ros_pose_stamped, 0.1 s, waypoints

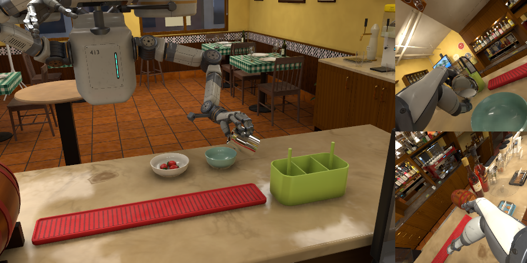R 457 -122 500, 72 50 -48, 47 -86 -19, 96, tips 15 -12 123, 21 106 124, 4 106 125, -13 107 122, -28 104 102. L 547 406 97, 76 15 -63, -61 -18 -77, 59, tips 17 -10 125, 21 -84 125, 4 -86 126, -12 -83 121, -27 -77 110. Camera 1588 -3 559, -90 23 -36, 26 97 -3
right_pose: {position: {x: 0.4575, y: -0.1222, z: 0.4996}, orientation: {x: -0.844, y: -0.165, z: -0.467, w: 0.205}}
right_gripper: {position: 0.0960}
right_thumb: {thumb_x: 0.0149, thumb_y: -0.0120, thumb_z: 0.1231}
right_index: {index_x: 0.0211, index_y: 0.1056, index_z: 0.1242}
right_middle: {middle_x: 0.0039, middle_y: 0.1063, middle_z: 0.1253}
right_ring: {ring_x: -0.0126, ring_y: 0.1067, ring_z: 0.1216}
right_little: {little_x: -0.0281, little_y: 0.1043, little_z: 0.1022}
left_pose: {position: {x: 0.5471, y: 0.4063, z: 0.0973}, orientation: {x: -0.715, y: 0.552, z: -0.282, w: 0.323}}
left_gripper: {position: 0.0592}
left_thumb: {thumb_x: 0.0170, thumb_y: -0.0104, thumb_z: 0.1246}
left_index: {index_x: 0.0207, index_y: -0.0836, index_z: 0.1253}
left_middle: {middle_x: 0.0037, middle_y: -0.0857, middle_z: 0.1256}
left_ring: {ring_x: -0.0125, ring_y: -0.0826, ring_z: 0.1213}
left_little: {little_x: -0.0273, little_y: -0.0770, little_z: 0.1095}

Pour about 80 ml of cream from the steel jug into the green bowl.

right_pose: {position: {x: 0.4571, y: -0.1225, z: 0.4997}, orientation: {x: -0.844, y: -0.165, z: -0.467, w: 0.205}}
left_pose: {position: {x: 0.5472, y: 0.4045, z: 0.0995}, orientation: {x: -0.700, y: 0.556, z: -0.273, w: 0.355}}
left_gripper: {position: 0.0455}
left_thumb: {thumb_x: 0.0187, thumb_y: -0.0544, thumb_z: 0.1115}
left_index: {index_x: 0.0202, index_y: -0.0576, index_z: 0.1212}
left_middle: {middle_x: 0.0042, middle_y: -0.0701, middle_z: 0.1226}
left_ring: {ring_x: -0.0125, ring_y: -0.0790, ring_z: 0.1217}
left_little: {little_x: -0.0273, little_y: -0.0768, little_z: 0.1095}
